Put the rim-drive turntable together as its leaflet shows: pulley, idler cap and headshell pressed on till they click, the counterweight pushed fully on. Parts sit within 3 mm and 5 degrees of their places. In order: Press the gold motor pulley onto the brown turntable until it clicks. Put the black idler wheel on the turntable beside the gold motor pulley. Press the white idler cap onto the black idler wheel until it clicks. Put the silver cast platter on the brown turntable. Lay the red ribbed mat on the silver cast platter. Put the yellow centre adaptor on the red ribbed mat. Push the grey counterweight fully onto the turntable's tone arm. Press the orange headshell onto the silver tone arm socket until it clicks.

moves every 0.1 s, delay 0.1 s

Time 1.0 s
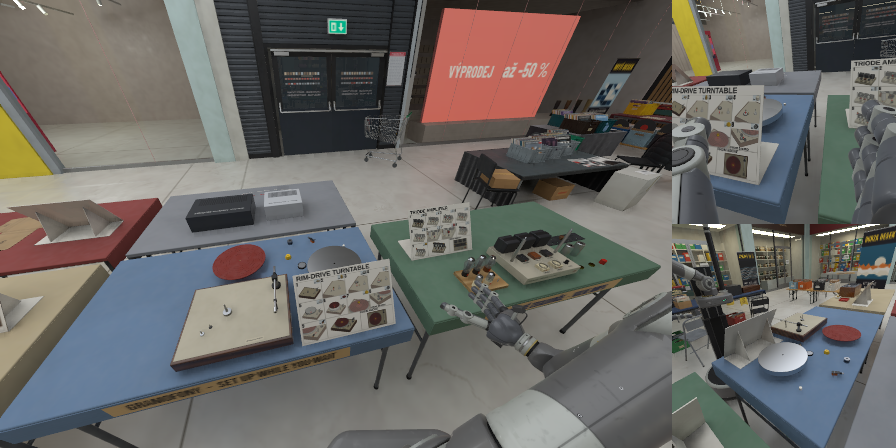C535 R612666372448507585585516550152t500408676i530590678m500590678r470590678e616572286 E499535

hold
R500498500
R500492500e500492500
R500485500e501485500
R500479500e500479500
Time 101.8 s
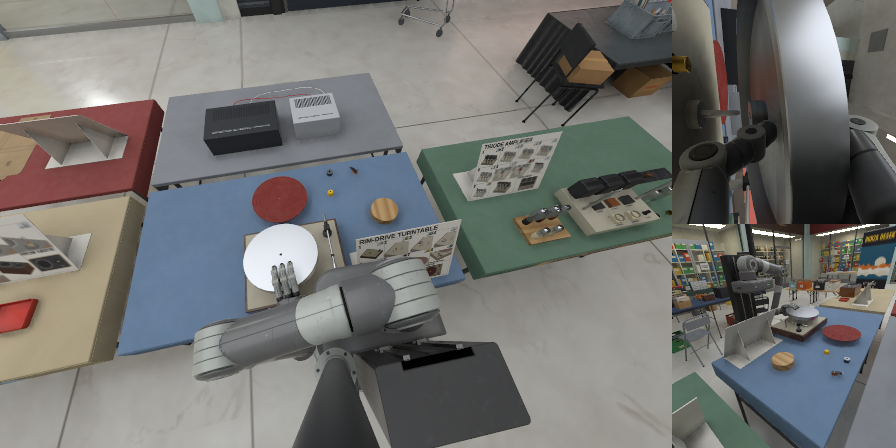C563 R450714307469478593506402479001t500481675i530505677m500506677r470505676e444635243 E490563

R499498500503499501500
hold
hold
R501497500504500502500
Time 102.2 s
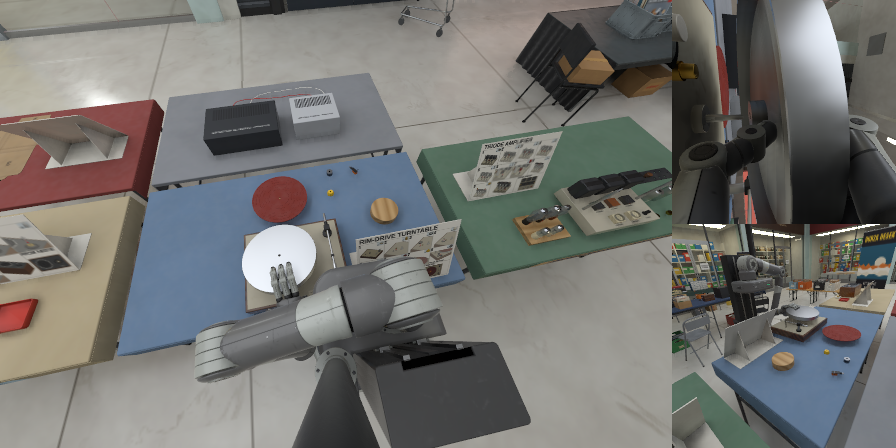C563 R450715307468478592507403479001t500481675i530505677m500506677r470505676e444635242 E490563

hold
R501499501504500501500
R501501501
R502502501
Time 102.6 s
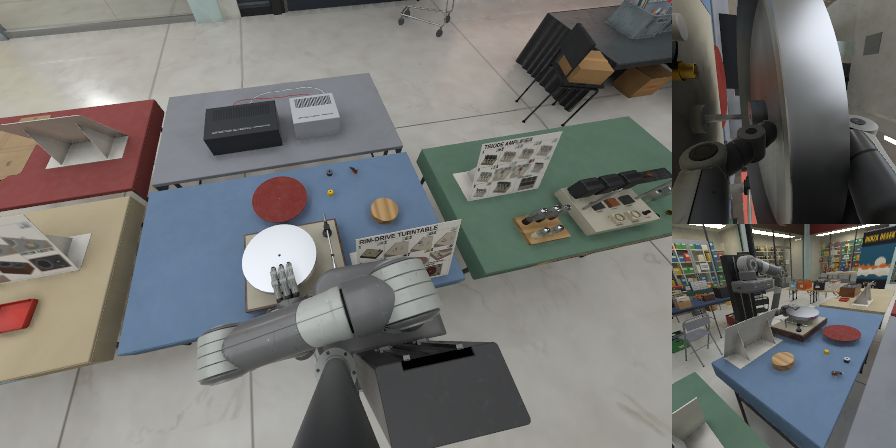C563 R450715307468476592507403477001t500481675i530505677m500506677r470505676e445637241 E490563

R501502501502500501500
R501503501501500501500
R500503501
R500502501501500500500
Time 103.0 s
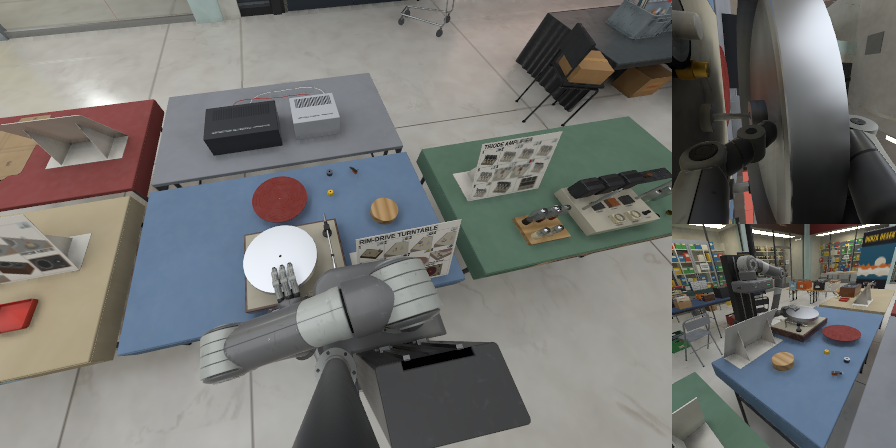C563 R450718307469477592507403478001t500481675i530505677m500506677r470505676e445639241 E490563

R500502501
R501502501501500500500e499503506
R501502501500500500500e498501508
R500502501499500500500e498498506
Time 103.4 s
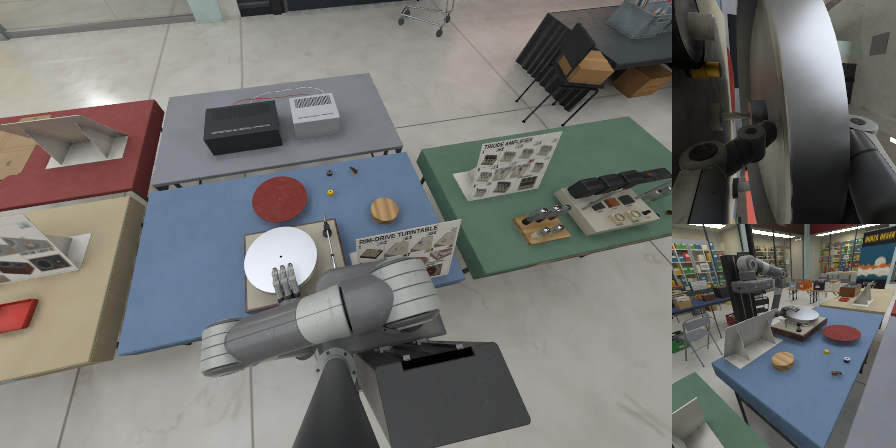C563 R450720307468480593506402481001t500481675i530505677m500506677r470505676e444639245 E490563

R500502501500500500500e499499503
R500502500501500500500e500501500
Re501502497
Re502503495
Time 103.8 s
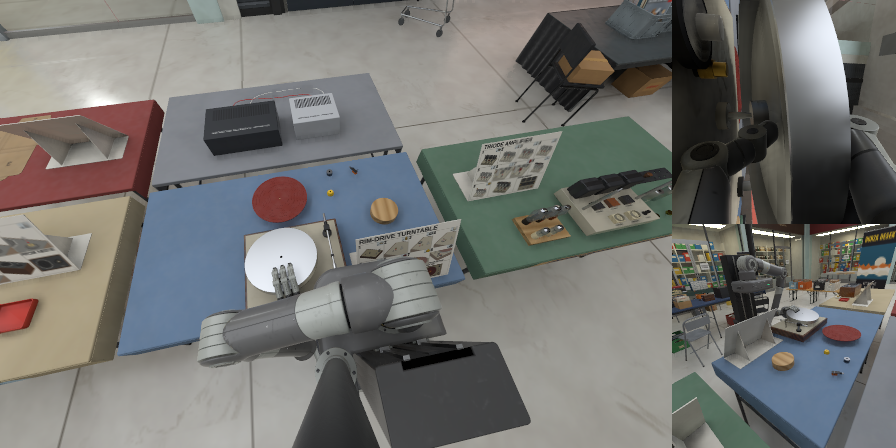C563 R450721308468484593505401485000t500483675i530506677m500507677r470506676e443638248 E490563

Re502503494
Re502503494
Re502503494
Re502503494
R500499499499500500500t500512495i500496498m500497499r500497499
R501498498497500499500t500499500i500499500m500499500r500499500
R502497498498500500500t500499500i500502500m500502500r500502500
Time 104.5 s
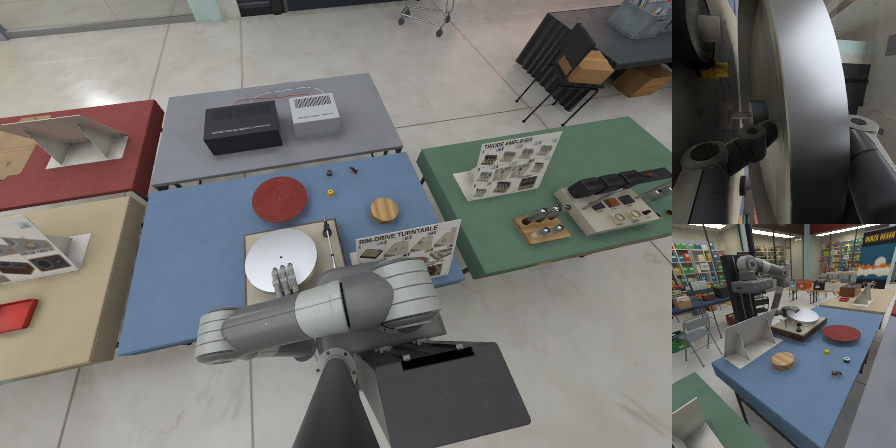C563 R450721307468488594503401489002t500481676i530506677m500507677r470507677e442635250 E490563

R502496497498500500500t500498500i500503500m500503500r500503500
R501496497497500499500t500499499i500505500m500505500r500505500
R500496498496500499500t500496499i500513501m500513501r500512501
R501497497495500498500t500488498i500517500m500517500r500517501
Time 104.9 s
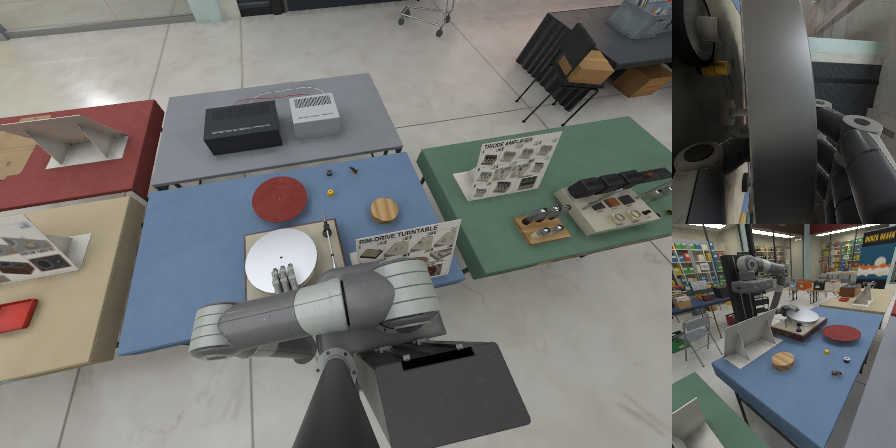C563 R450720306468494594502400494017t500472677i530512677m500512677r470512677e441631252 E490563

R503500494494500497500t500487498i500518501m500518501r500518502
R504502492492500497500t500489498i500513501m500513501r500513501e497491516
R503504491491500497500t500491499i500508501e497491518
R503506492489500497500t500492499m500504500r500504500e497490524
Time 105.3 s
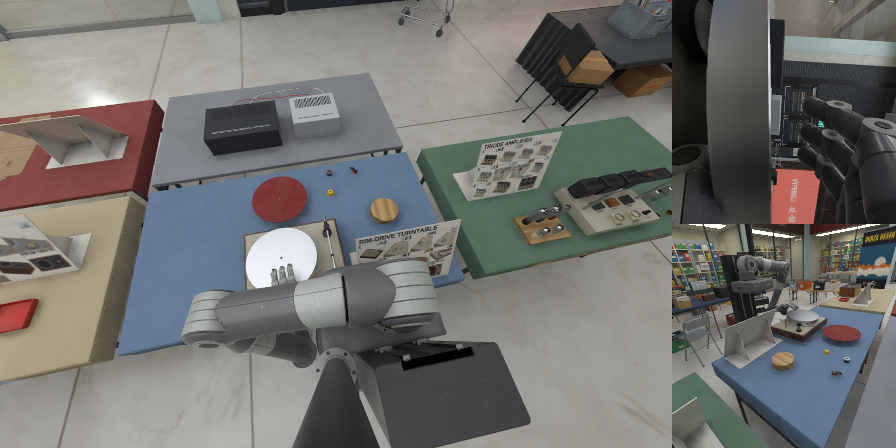C563 R451720303468506594498400505043t500463675i530530678m500530678r470530678e439626259 E490563

R502508494486500496500e497487536
R502509495485500495500e499488543
R502510496485500495500t500493500e502491548
R503510494485500495500
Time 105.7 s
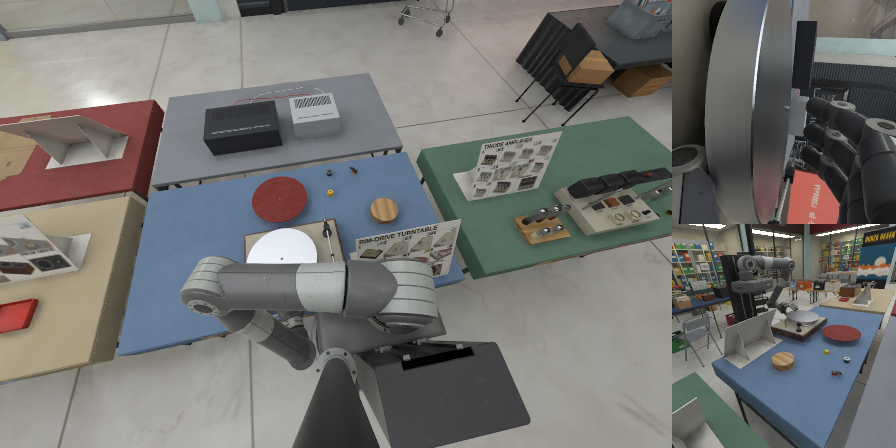C563 R452724301469529591491404527047t500461675i530531678m500532678r470531678e439621278 E490563

R503510492486500495500
R504508488490500496500
R506506483495500498500t500496501
R507503480498500500500t500498501e497505487
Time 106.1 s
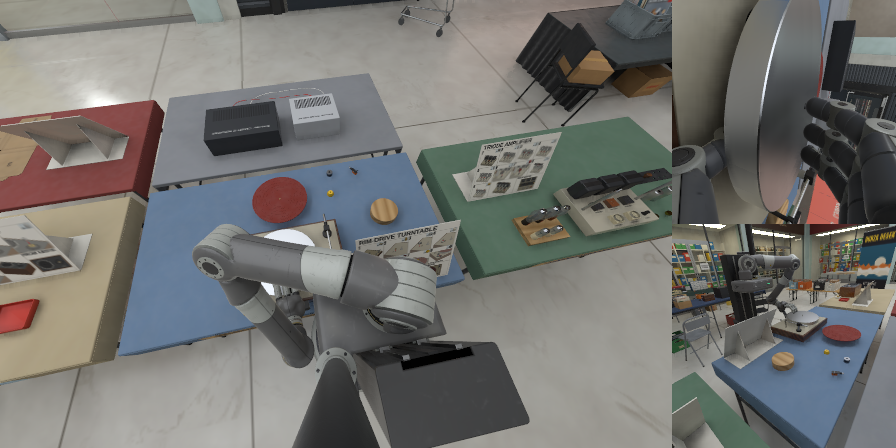C563 R454728296472545585485411542048t500460675i530531678m500532678r470531678e440619289 E490563

R508503478498500500500t500498501e497506484
R507502480t500497501e497505484
R506502483499500500500
R505502486t500496502
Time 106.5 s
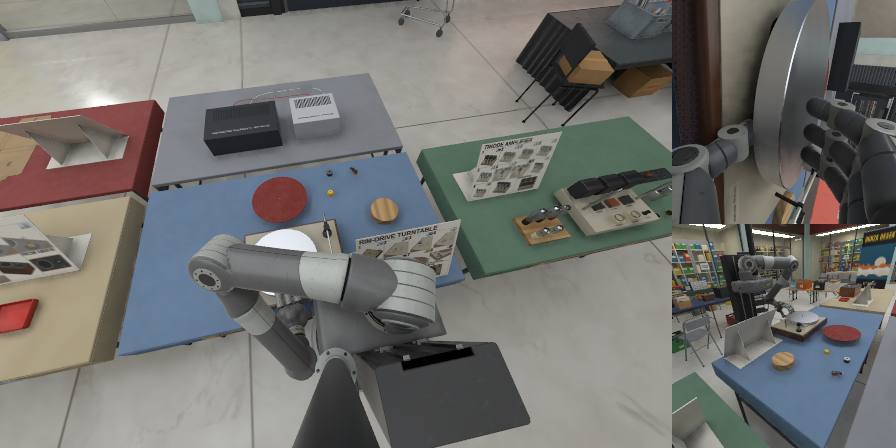C563 R456727289471546584485411544045t500464675i530531678m500532678r470531678e439620283 E490563

R504501489
R504500488t500494502
R505498485
R506496482t500494501e498498483
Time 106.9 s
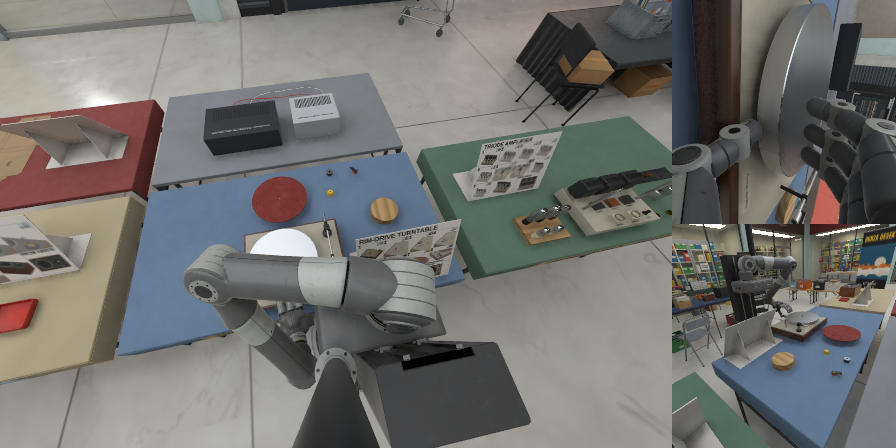C563 R458727283471547584485412544047t500462677i530531678m500532678r470531678e439620276 E490563

R508493478e499498477
R507493481t500502499e499496480
R504497490t500507499
hold
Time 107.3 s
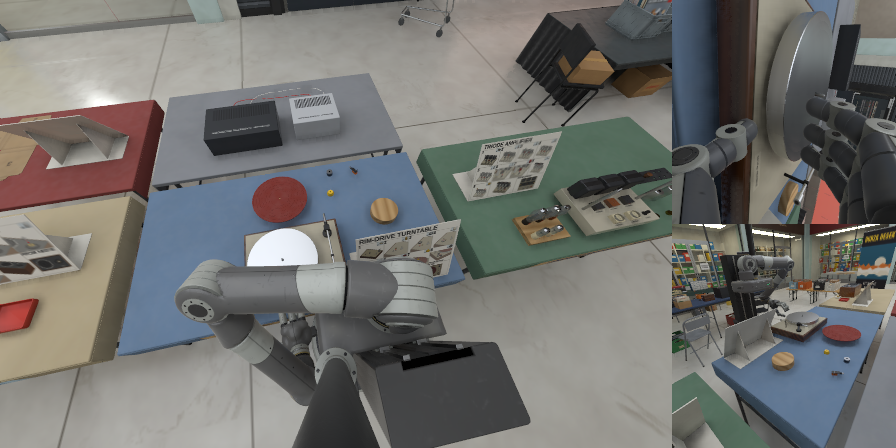C563 R461725276471547584485412544048t500461676i530531678m500532678r470531678e438620269 E490563

hold
Rt500503500
R496495496500498500500t500492500i500510500m500509500r500509500
R489488490500495500500t500486500i500515500m500515500r500515500
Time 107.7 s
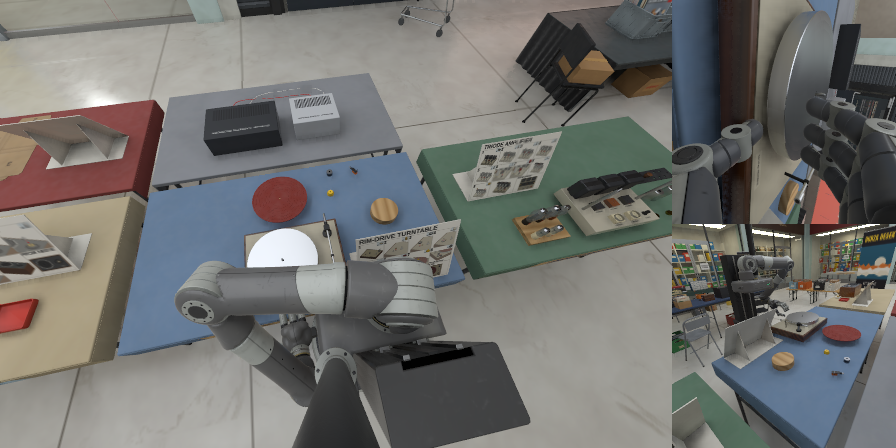C563 R460725275470547583485412544046t500464676i530533678m500533678r470533678e438619269 E490563

R478481489500491500500e501482496
R466477493501487501500e500476509
R458476503501485501500e502478525
R456478515501486501500e504479542
